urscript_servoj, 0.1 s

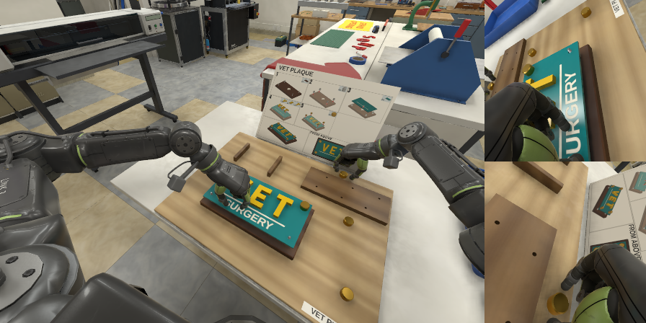R joints 77 13 -72 31 103 -66 -62, 653 -103 31, 1 0 -100, 33 94 0, 22, tips 15 21 124, 15 72 125, 6 43 74, -10 41 66, -22 39 59. L joints 70 68 -77 123 98 -56 -31, 365 175 71, 1 0 -100, -19 98 0, 17, tips 15 -24 124, 15 -69 125, 6 -43 74, -10 -40 66, -21 -39 59. Torso joints 408. Base. Camera 95 33 530, 65 29 -70, 40 -92 0
servoj([1.3415, 0.2309, -1.2608, 0.5469, 1.7998, -1.1533, -1.0852]) # right
rq_move(197) # right
set_thumb([0.015, 0.021, 0.124]) # right
set_index([0.015, 0.072, 0.125]) # right
set_middle([0.006, 0.043, 0.074]) # right
set_ring([-0.010, 0.041, 0.066]) # right
set_little([-0.022, 0.039, 0.059]) # right
servoj([1.2235, 1.1893, -1.3470, 2.1461, 1.7162, -0.9723, -0.5372]) # left
rq_move(209) # left
set_thumb([0.015, -0.024, 0.124]) # left
set_index([0.015, -0.069, 0.125]) # left
set_middle([0.006, -0.043, 0.074]) # left
set_ring([-0.010, -0.040, 0.066]) # left
set_little([-0.021, -0.039, 0.059]) # left
set_torso([0.408])
set_base([0.000, 0.000, 0.0000])

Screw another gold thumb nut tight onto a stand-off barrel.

servoj([1.3388, 0.2155, -1.2567, 0.5153, 1.8007, -1.1533, -1.1046]) # right
rq_move(198) # right
set_index([0.016, 0.073, 0.125]) # right
set_middle([0.006, 0.044, 0.073]) # right
set_little([-0.021, 0.039, 0.059]) # right
servoj([1.2015, 1.1865, -1.3649, 2.1367, 1.6978, -0.9581, -0.5496]) # left
rq_move(193) # left
set_thumb([0.014, -0.021, 0.125]) # left
set_index([0.014, -0.074, 0.127]) # left
set_middle([0.006, -0.043, 0.075]) # left
set_base([0.000, 0.000, -0.0001])
